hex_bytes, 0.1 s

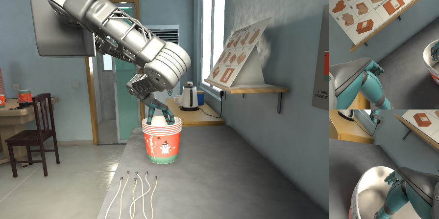R -33 292 998, 0 100 0, 86 0 50, 96, tips 15 -12 123, 21 105 124, 4 106 126, -12 107 122. L -31 179 1234, 0 100 0, -100 0 2, 96, tips 15 12 123, 21 -104 125, 4 -106 125, -13 -107 122. Base. Camera 453, -1 21 98, 100 2 0

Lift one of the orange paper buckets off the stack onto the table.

7FB802825800800800000800800800800800800800800800800800800800800800800800800000800800800800800800800800800800800800800800800
